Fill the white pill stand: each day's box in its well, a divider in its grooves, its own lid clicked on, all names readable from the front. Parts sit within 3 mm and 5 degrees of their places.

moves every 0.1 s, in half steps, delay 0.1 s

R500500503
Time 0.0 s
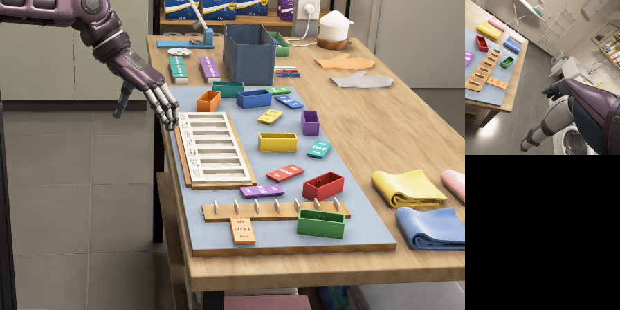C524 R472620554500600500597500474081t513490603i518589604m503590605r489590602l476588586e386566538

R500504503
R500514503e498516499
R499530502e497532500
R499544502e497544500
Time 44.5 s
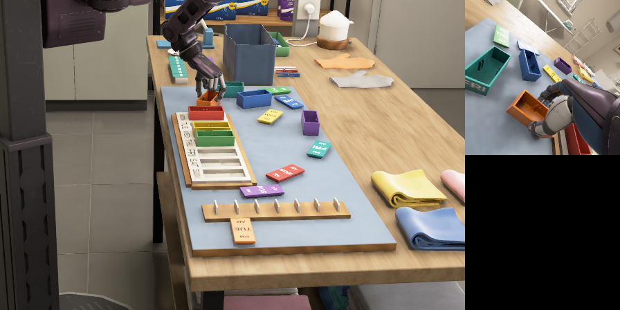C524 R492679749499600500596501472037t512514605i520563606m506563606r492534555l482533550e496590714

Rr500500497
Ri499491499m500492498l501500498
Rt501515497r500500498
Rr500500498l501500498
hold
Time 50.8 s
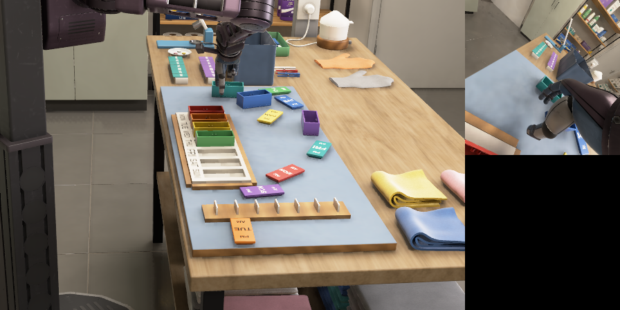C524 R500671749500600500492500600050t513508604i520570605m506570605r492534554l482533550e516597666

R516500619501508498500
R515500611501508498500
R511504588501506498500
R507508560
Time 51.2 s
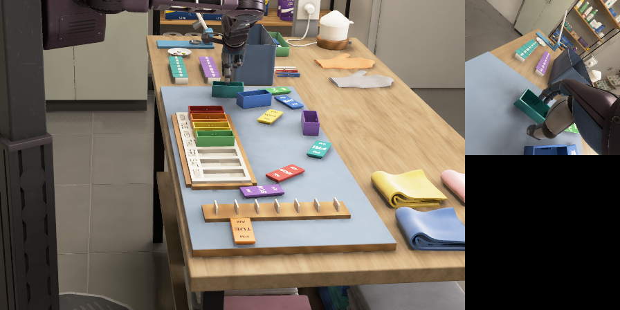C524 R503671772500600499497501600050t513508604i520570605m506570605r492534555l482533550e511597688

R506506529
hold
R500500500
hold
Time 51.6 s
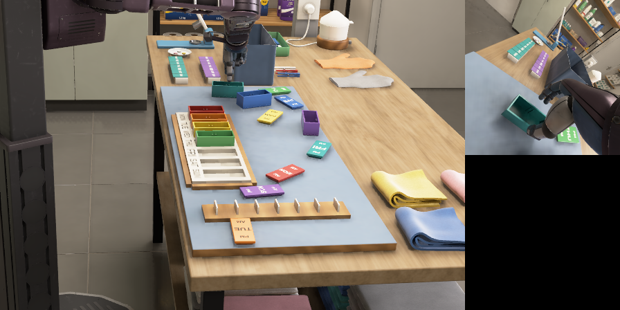C524 R505672778500600500498500600050t513508604i520570605m506570605r492534555l482533550e508600695

hold
R497514500
R494526501502500501500
R494528501
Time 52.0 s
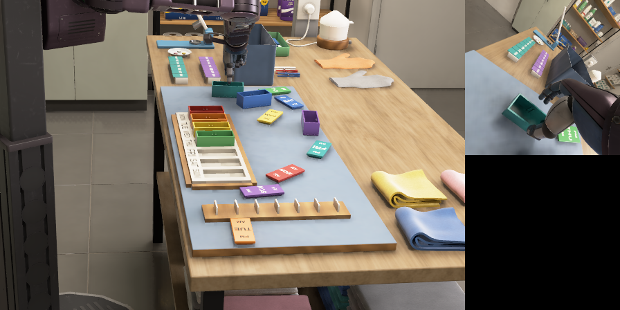C524 R504674778500600500498500600050t513508604i520570605m506570605r492534555l482533550e508601695

R497522500
R497516500
R497508500
R497504500
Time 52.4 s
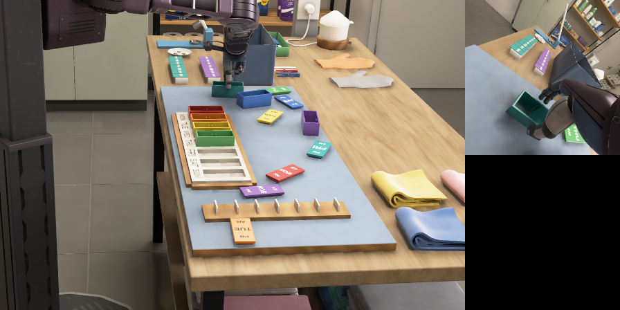C524 R504679778499600500498500600050t513508604i520570605m506570605r492534555l482533550e507604695

hold
Rt500512500i500488500m500488500
hold
Rt500512500i500488500m500488500
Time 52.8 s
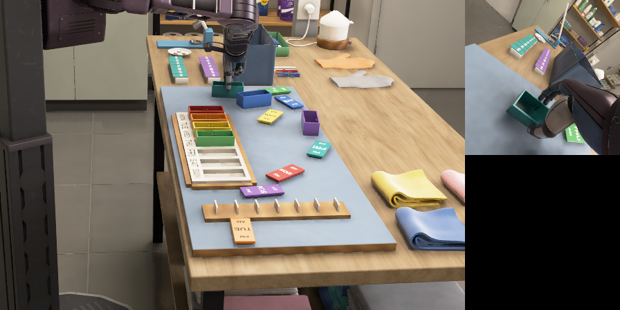C524 R504679778499600501498499600037t513514605i520563606m506563605r492534555l482533550e507605695

Rt500502500i499499500m500499500
Rt501509499i499498499m500498499r500500499l500500499
Rt501515497i499495499m499496498r500500497l500500498
Rt501516496i499493498m499493497l501500498
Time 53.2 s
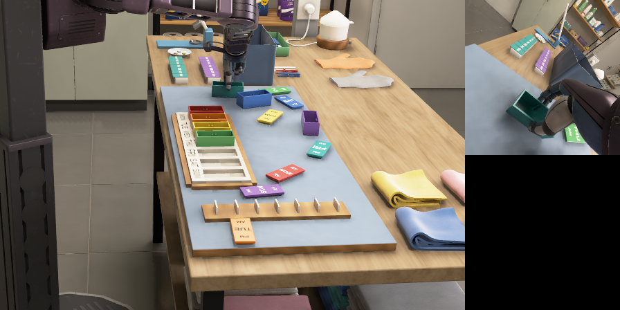C524 R504679778499600501498499600037t513514605i520563606m506563606r492534555l482533549e507605695

Rt501517496i499490498m499491497l501500498
Rt501516497r500500498l501500498
Rr500500498
Rr500500498l500500498
R497496500e500490503
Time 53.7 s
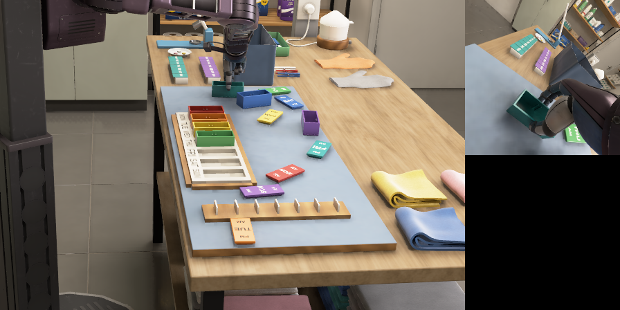C524 R504679778499600501498499600035t513514604i520562605m505562605r492534551l483533546e507605695

R497484500m500492498r500500498l500500498
R497470498
R498454483
R496446462r500501498l500501499
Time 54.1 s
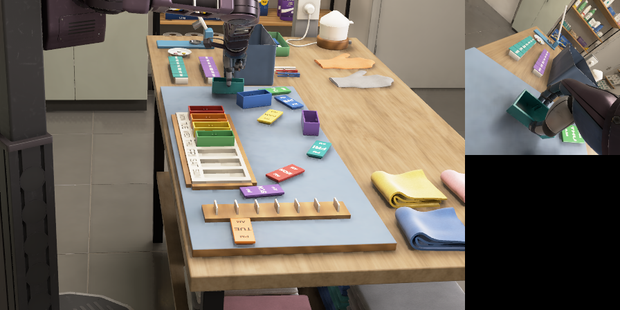C524 R504675778500600501498499600035t513514604i520562605m505562605r492534549l482533544e508602695

R497450430500496500500
R495462406
R494478391500496500500
R495492386498496499500e521484396
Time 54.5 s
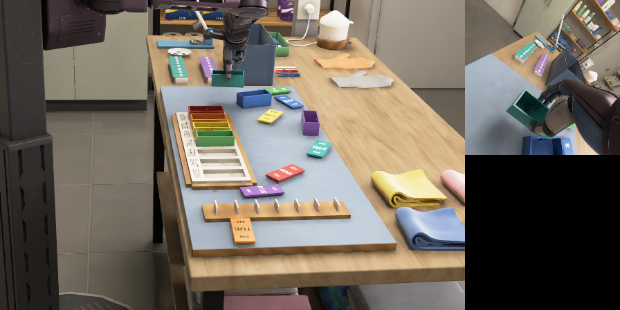C524 R504666763500600501496499600035t513514604i520562605m505562605r492535548l482534543e513594682

R494500388497494500500t500517497r499501499l500501499e513484400
R494500388499494502500
R493500385499494502500
R493500385
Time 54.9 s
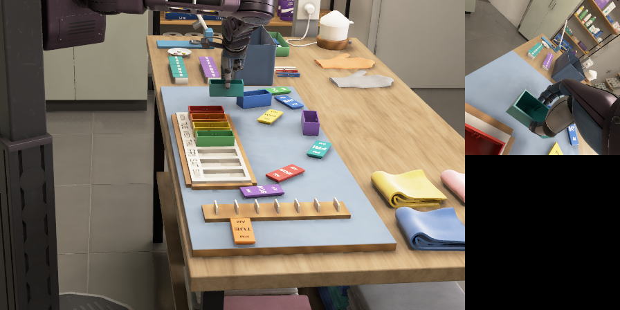C524 R503666740500600501493499600035t512514604i520562605m505562605r491536547l482535543e516592661

R494500388498496499500
R494502388498494499500
R494502388497494500500e459510382
R494500388499494502500e447516380
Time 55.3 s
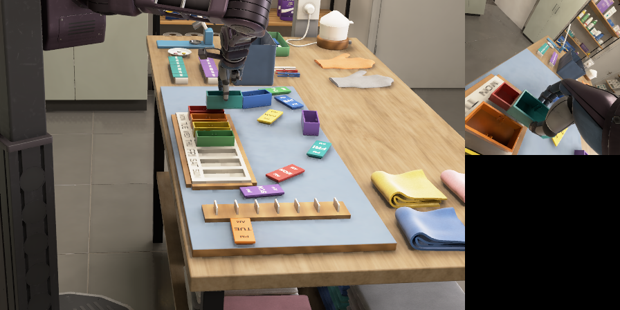C524 R502666717501600501489499599035t512514604i520562605m505562605r491536547l482535543e512591638

R495502386
R495502386497496500500
R495500386497494500500
R497500390
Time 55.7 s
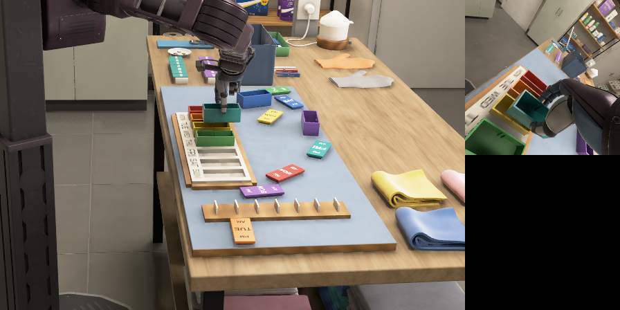C524 R502666694500600500487500599035t512514604i520562605m505562605r491536547l482535543e500593614

R497500390500494500500
R496502395
R497502418499496502500
R499506444
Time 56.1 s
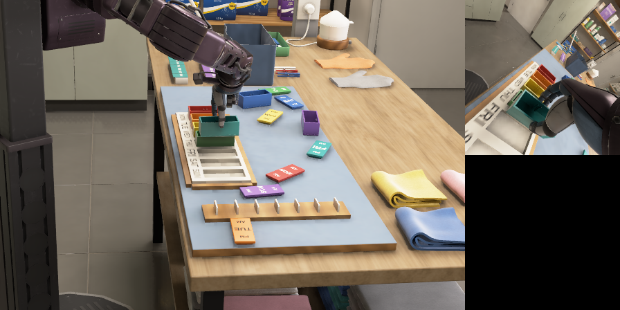C524 R501666672500600501483499599035t512514604i520562605m505562605r491536547l482535543e481594597

R500518473497498500500
R500532493t502517497i499492499r500501500
R500534500
R500526503
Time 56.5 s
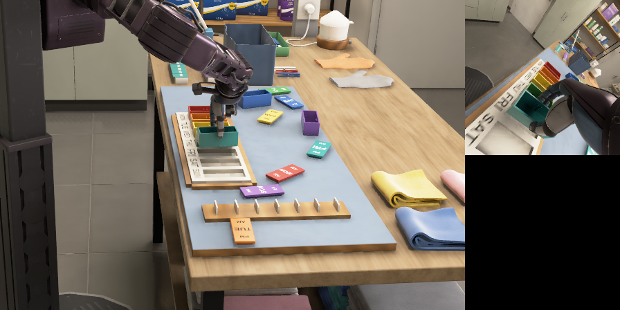C524 R501670667500600500482500598035t512514604i520562606m505562605r491536547l482535543e477594595

R499514502
hold
hold
hold
hold
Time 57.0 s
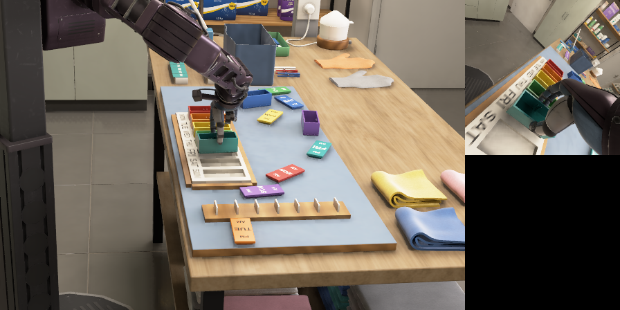C524 R501673666500600500482500598035t512514604i520562606m505562605r491536547l482535543e479594596

hold
R501500506
hold
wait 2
R499502504500502500500
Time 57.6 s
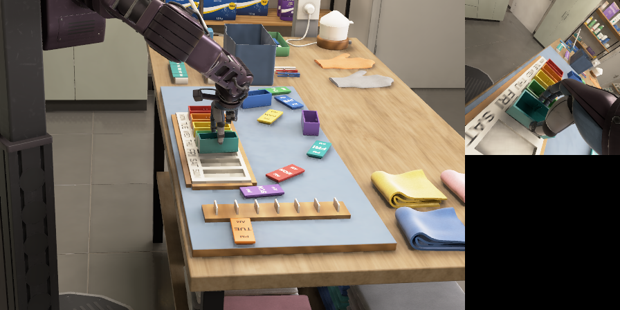C524 R501673667500600500482500598035t512514604i520562606m505562605r491536547l482535543e479594596

R498504506e509492504
R498506506500502500500
R499508504
R498514503
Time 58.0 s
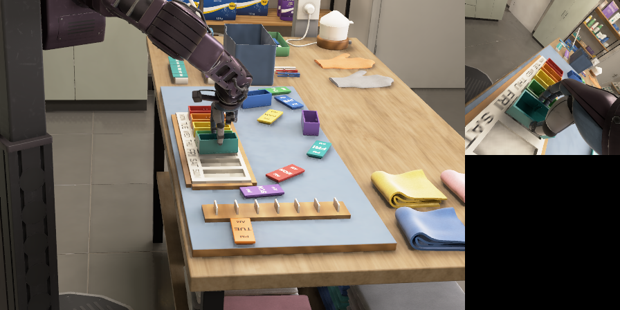C524 R501674668500600500484500599035t512514604i520562606m505562605r491536547l482535543e481593597

R499516502
R499514502
R499512502
hold
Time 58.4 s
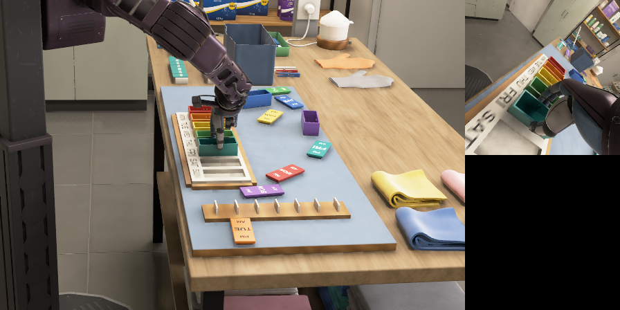C524 R501677668500600500484500599035t512514604i520562606m505562605r491536547l482535543e483594598

hold
R499500502
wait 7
Rt502516497m500493498
Rt501508499i500496499m500496499
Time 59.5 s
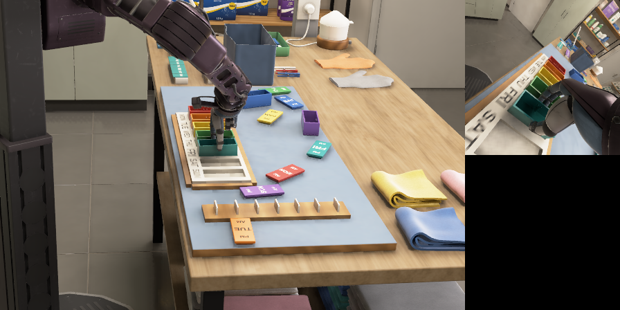C524 R501677667500600500484500599035t512514604i520562606m505562605r491536547l482535543e483594598

Rt500499500i500501500m500501500
Rt500498500i500502500m500502500
Rt500497500i500504500m500504500
hold
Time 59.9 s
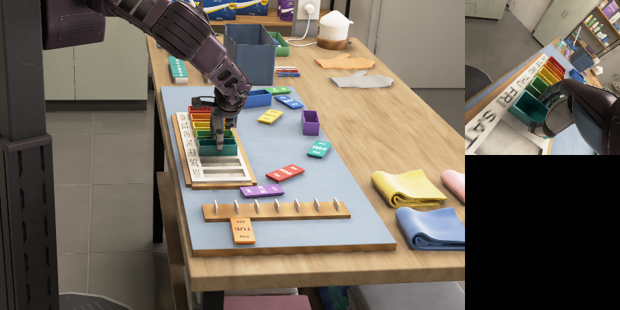C524 R501677667500600500484500599039t512512605i520563606m505563605r491536547l482535543e483594598

hold
R499492504m500504500
R499480504
R507472510500506500500t500499500i500503500m500504501r500499503l500499503
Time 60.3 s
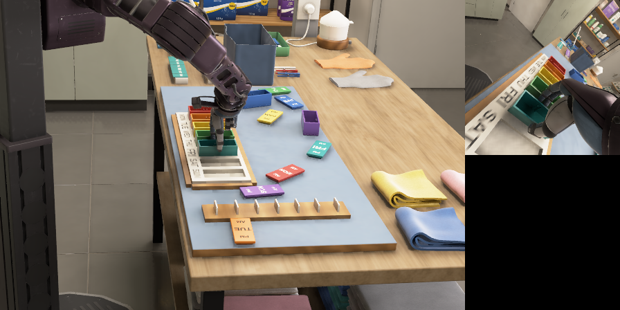C524 R501676668500600500483500599044t512510605i520566606m505566605r491536547l482535543e482594598

R518468519500516500500i500502500
R535476534498532499500t500498500i500504500m500503500r500498506l501498505
R555486554498548499500r500499503l500500503
R568496566500558500500l500500502
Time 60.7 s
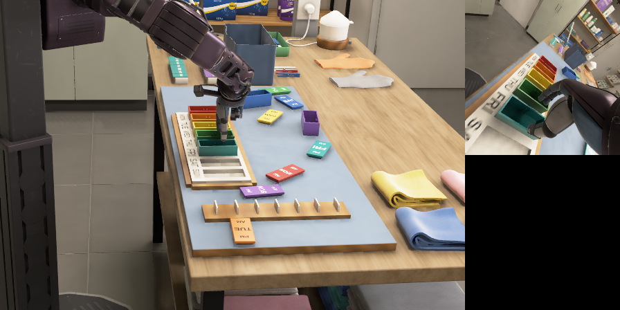C524 R505671671500600500495500600047t512509605i520569606m505569606r491535550l482534546e482593598

R572500571500562500500r500500502l500500501
R572500571500564500500l500500501
R573498572501564498500l500500501
R573498572502564497500r500500502
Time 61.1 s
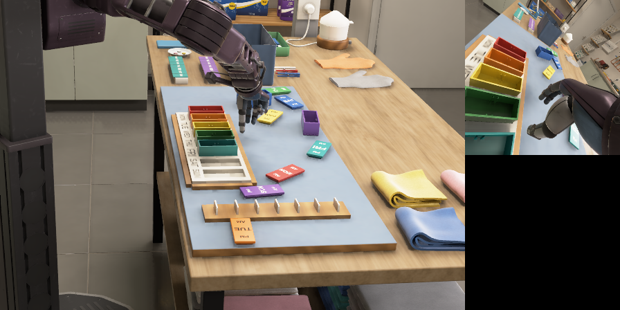C524 R519671684499600499536501593050t512508605i520571606m505571605r492534554l482533548e494594608

R573498572501564498500l501500501
R574498571500564497500e556508589
R574500571500564497500
R574498571500566497500l500499501
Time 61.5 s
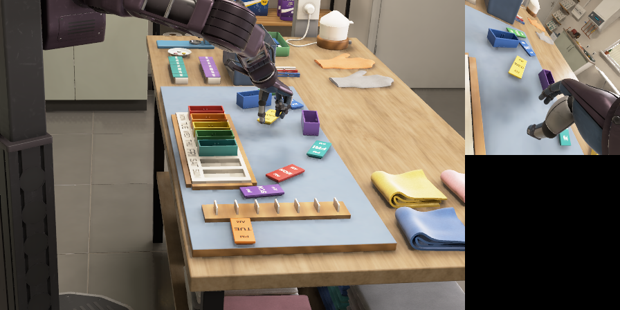C524 R534671698499600500573501569050t512508605i520571606m505571605r492534555l482534549e505596623

R573500570498566499500
R571500568498564499500
R571502568498562499500
R557504558498552499500e512514604
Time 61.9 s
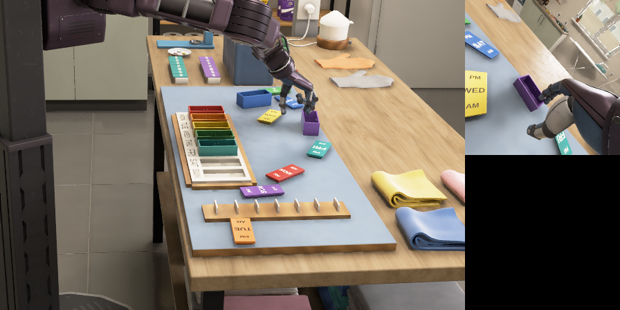C524 R550671712500600500595500530050t512508605i520571606m505571605r492534556l482533550e514599644

R539508542498540499500e505510584
R523506522500524497500
hold
R500500500
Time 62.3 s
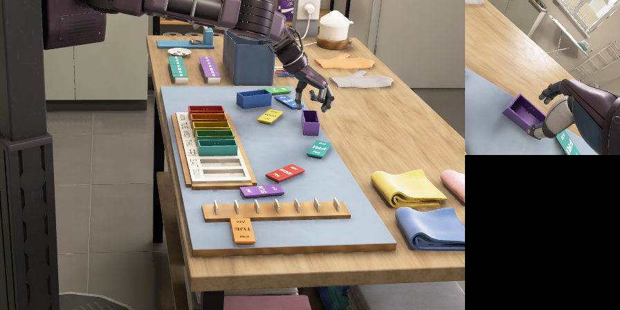C524 R559672721500600500600500501050t512508605i520571606m505571605r492534556l482533550e515602661

R497500500500500500500
hold
R497498500
R498500499
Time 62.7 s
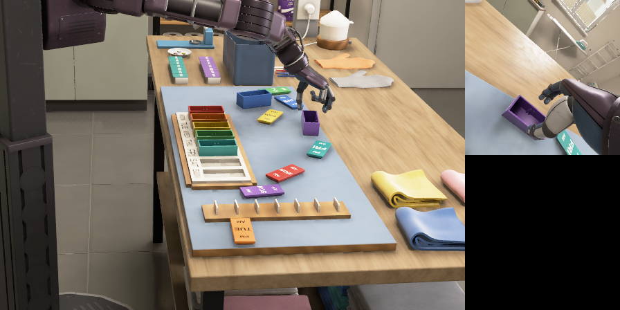C524 R560673722500600500600500500050t512508605i520571606m505571605r492534556l482533550e515602662

R497512500
R494524501500502500500
R494528501
R497524500
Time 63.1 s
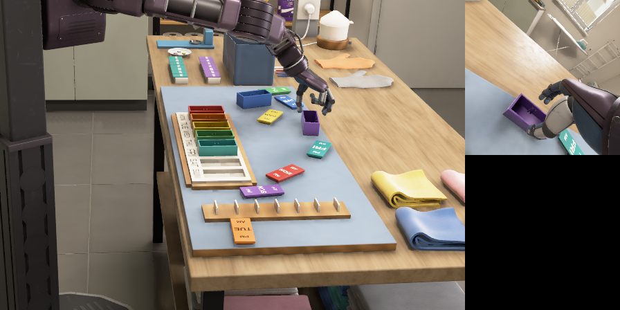C524 R560675722500600500600500500050t512508605i520571606m505571605r492534556l482533550e515603663

R497514500
R497506500
R497502500
hold
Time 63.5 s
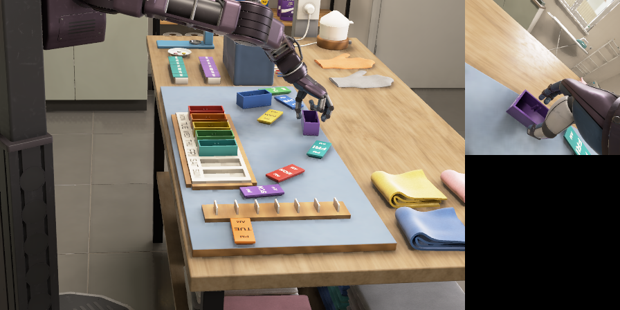C524 R559679722500600500600500499050t512508605i520571606m505571605r492534556l482533550e515605664

hold
Rt500507500i500494500m500493500
Rt500512500i500489500m500488500
Ri500489500m500488500
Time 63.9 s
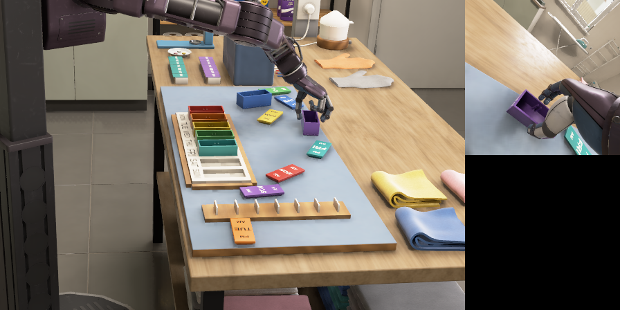C524 R559679722500600500600500499039t512513605i520565606m505565605r492534556l482533550e515606664

Rt500504500i500498500m500498500
Rt501506499i500499499m500499499r500500499l501500499
Rt501512498i499497499m500497498r500500497l501500498
Rt501515497i499493499m500494498
